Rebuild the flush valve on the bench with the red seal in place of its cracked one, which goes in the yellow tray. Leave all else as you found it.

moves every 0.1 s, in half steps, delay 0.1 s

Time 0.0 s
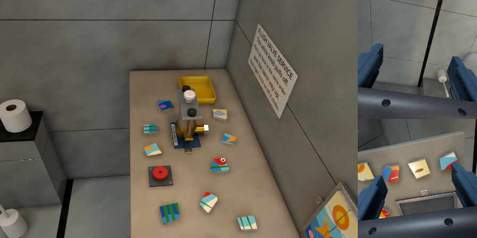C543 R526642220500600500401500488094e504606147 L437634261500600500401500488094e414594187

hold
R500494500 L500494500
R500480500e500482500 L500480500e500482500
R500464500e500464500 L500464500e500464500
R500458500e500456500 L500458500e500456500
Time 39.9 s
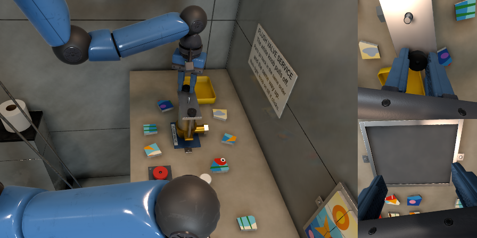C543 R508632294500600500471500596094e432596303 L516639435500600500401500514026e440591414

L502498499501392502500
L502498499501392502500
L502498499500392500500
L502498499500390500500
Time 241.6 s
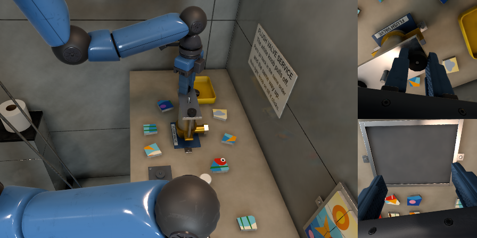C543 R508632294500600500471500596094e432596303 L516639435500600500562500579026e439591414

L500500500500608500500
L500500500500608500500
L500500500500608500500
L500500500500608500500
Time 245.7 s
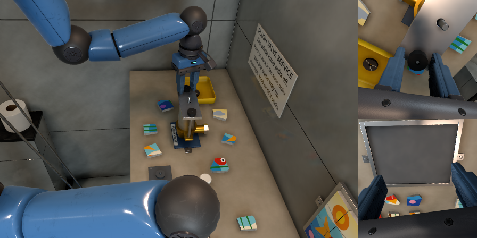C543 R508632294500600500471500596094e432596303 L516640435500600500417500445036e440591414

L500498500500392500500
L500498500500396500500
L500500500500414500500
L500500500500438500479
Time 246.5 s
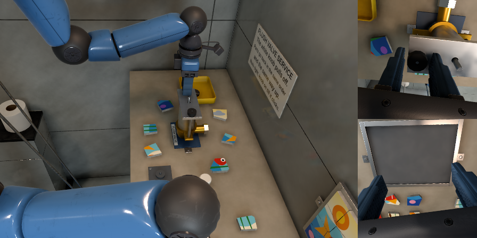C543 R508632294500600500471500596094e432596303 L516640435500600500499500400027e440591414

L500498500502576499500
L500498500502598499500
L500498500500606500500
L500498500500608500500
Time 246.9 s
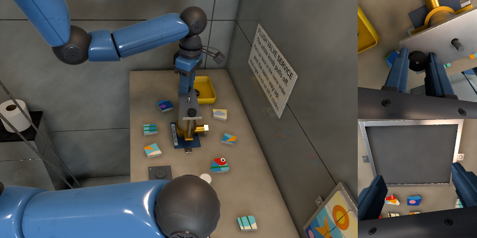C543 R508632294500600500471500596094e432596303 L516640435500600500444500417026e439591414

L500498500500608500500
L500498500500608500500
L500498500500608500500
L500500500500608500500
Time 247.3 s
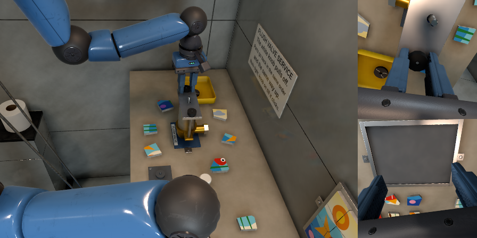C543 R508632294500600500471500596094e432596303 L516640435500600500401500485026e440591414

L500500500500608500500
L500500500500608500500
L500500500500610500500
L500500500500610500500
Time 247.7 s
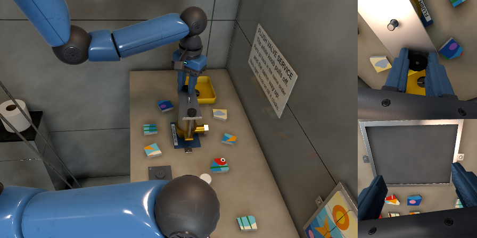C543 R508632294500600500471500596094e432596303 L516640435500600500422500563026e440591414

L500500500500608500500
L500500500500608500500
L500500500500608500500
L500500500500608500500
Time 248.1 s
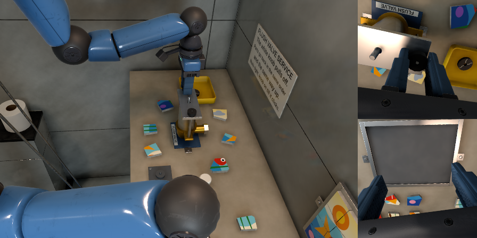C543 R508632294500600500471500596094e432596303 L516640435500600500504500600026e440591414

L500500500500610500500
L500500500500608500500
L500500500500608500500
L500500500500608500500
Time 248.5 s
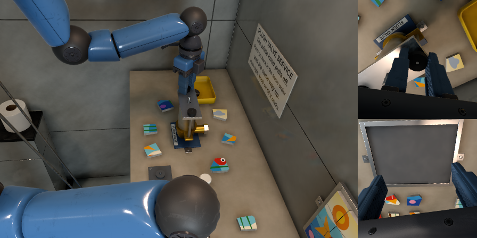C543 R508632294500600500471500596094e432596303 L516640435500600500570500572026e439591414

L500500500500608500500
L500500500500610500500
L500500500500610500500
L500500500500608500500
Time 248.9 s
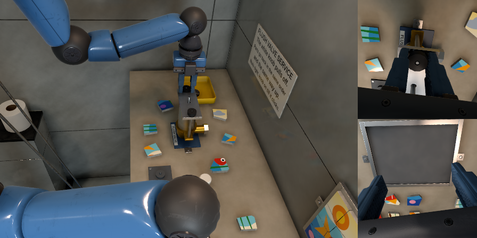C543 R508632294500600500471500596094e432596303 L516640435500600500600500497026e439591414

L500500500500608500500
L500500500500604500500
L500500500500586500500
L500500500500562500510
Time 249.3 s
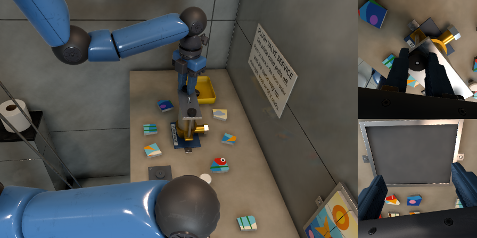C543 R508632294500600500471500596094e432596303 L516640435500600500563500422026e439591414

L500500500500538500500
L500500500500518500500
L500500500500506500500
L500500500500502500500
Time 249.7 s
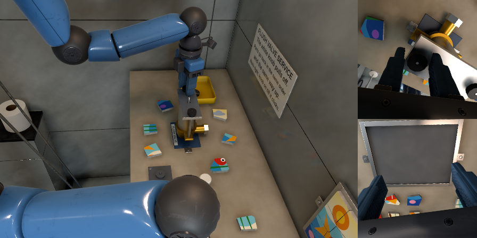C543 R508632294500600500471500596094e432596303 L516640435500600500547500412036e439591414

hold
hold
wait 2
L500498500500476500500
L500498500500450500500
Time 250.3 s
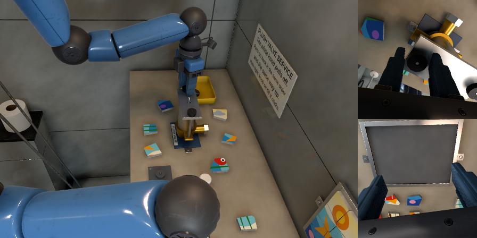C543 R508632294500600500471500596094e432596303 L516640435500600500553500415036e439591414

L500498500500424500500
L500500500500402500500
L500500500500394500500
L500500500500392500500
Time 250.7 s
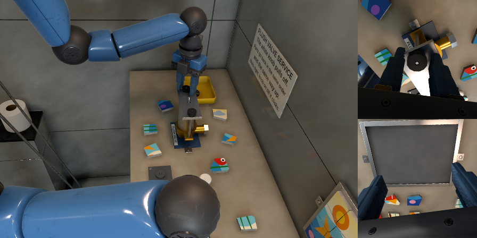C543 R508632294500600500471500596094e432596303 L516640435500600500595500469036e439591414

L500498500500392500500
L500498500500392500500
L500500500500392500500
L497500499500392500500
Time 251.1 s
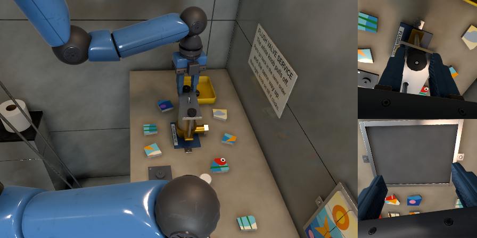C543 R508632294500600500471500596094e432596303 L516640435500600500587500549036e440591414

L497500499500392500500
L500500500500392500500
L500498500500392500500
L500498500500392500500
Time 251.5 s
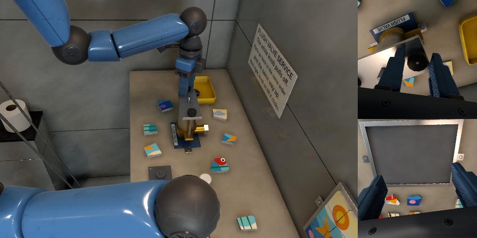C543 R508632294500600500471500596094e432596303 L516640435500600500523500597036e439591414

L500500500500390500500
L500500500500390500500
L500498500500392500500
L500498500499392498500
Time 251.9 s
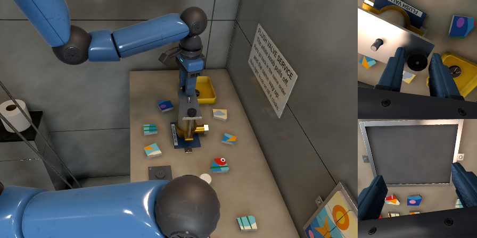C543 R508632294500600500471500596094e432596303 L516640435500600500443499582036e440591414

L500500500499392498500
L500500500500392500500
L500500500500392500500
L500498500500392500500
